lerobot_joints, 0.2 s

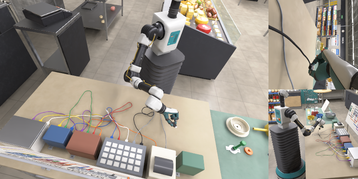R joints 17 32 102 72 -72 -100, 548 -275 75, 70 6 -71, -8 100 1, 5, tips 16 33 124, 15 62 126, 7 45 63, -10 43 56, -22 42 51. Torso joints 328. Base. Camera 797 -763 910, -55 36 -75, 47 88 7
{"j1.pos": 17.4, "j2.pos": 32.4, "j3.pos": 102.2, "j4.pos": 72.0, "j5.pos": -72.4, "j6.pos": -100.1, "grip.pos": 5, "thumb_x.pos": 16.0, "thumb_y.pos": 33.5, "thumb_z.pos": 123.9, "index_x.pos": 15.3, "index_y.pos": 61.9, "index_z.pos": 125.5, "middle_x.pos": 6.9, "middle_y.pos": 44.6, "middle_z.pos": 62.8, "ring_x.pos": -9.9, "ring_y.pos": 42.7, "ring_z.pos": 55.8, "little_x.pos": -21.7, "little_y.pos": 42.0, "little_z.pos": 50.9, "t1.pos": 327.8, "forward.pos": 0.0, "left.pos": 0.0, "turn_left.pos": 0.0}

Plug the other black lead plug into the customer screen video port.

{"j1.pos": 21.7, "j2.pos": 24.7, "j3.pos": 98.3, "j4.pos": 58.9, "j5.pos": -70.9, "j6.pos": -95.3, "grip.pos": 0, "thumb_x.pos": 19.3, "thumb_y.pos": 61.5, "thumb_z.pos": 110.9, "index_x.pos": 21.0, "index_y.pos": 33.2, "index_z.pos": 112.6, "middle_x.pos": 6.8, "middle_y.pos": 44.9, "middle_z.pos": 63.7, "ring_x.pos": -10.2, "ring_y.pos": 42.5, "ring_z.pos": 56.0, "little_x.pos": -21.3, "little_y.pos": 42.0, "little_z.pos": 51.0, "t1.pos": 327.8, "forward.pos": 0.1, "left.pos": -0.1, "turn_left.pos": 0.0}
